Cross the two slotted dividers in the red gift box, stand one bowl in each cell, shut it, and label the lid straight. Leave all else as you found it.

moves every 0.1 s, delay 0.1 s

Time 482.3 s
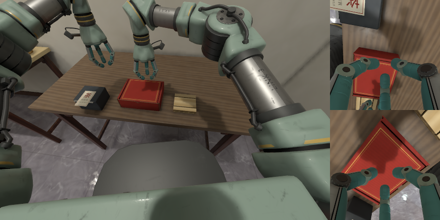C553 R478585366500600500507500400030t500477647i520512647m480511647e535527325 L429572373499600500445500583023t500520646i517490647m483490646e405530309

hold
hold
hold
hold
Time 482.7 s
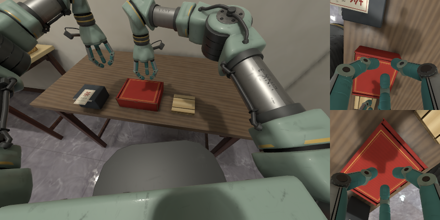C553 R478585366500600500507500400030t500477647i520512647m480511647e536527325 L430572373500600500445500584023t500520646i517490647m483490646e406530309

hold
hold
L495502487505498499500
L484506475510495498500
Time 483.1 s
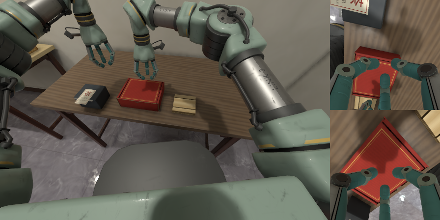C553 R479585366500600500507500400030t500477647i520512647m480511647e536527325 L430572373500600501445499583023t500520646i517490647m483490646e404530308

L473511464515493497500t500502500i502499500m498499500
L469513458518492496500
L468516454520491495500i502499500
L468519452521491494500
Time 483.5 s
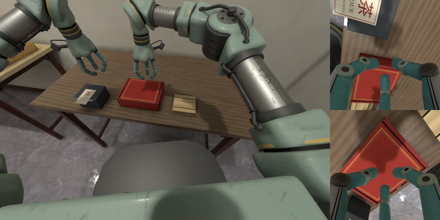C553 R479585366500600500507500400030t500477647i520512647m480511647e537527325 L420577360503598522437485576027t500522646i518489647m481489646e381542293

L469522452521491494500
L469526454520492494500
L470528455519492494500
L471531457518493493500
